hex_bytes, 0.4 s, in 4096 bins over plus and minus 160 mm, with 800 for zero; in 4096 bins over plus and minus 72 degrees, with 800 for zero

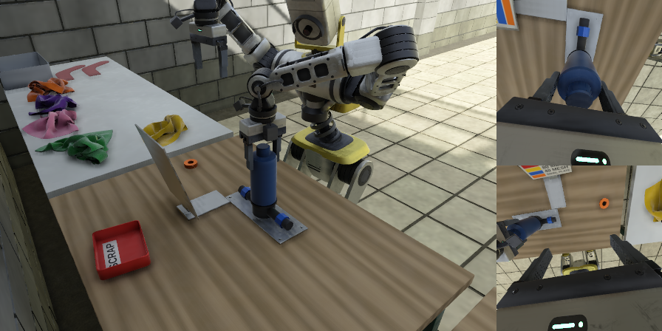R -115 276 1014, 0 100 0, -65 0 76, 110. L 25 470 820, 0 100 0, 86 0 50, 70. Base. Camera 644, -2 51 86, 100 3 0

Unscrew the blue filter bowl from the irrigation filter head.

8008008008008008000008088007FD800801D3A403800800800
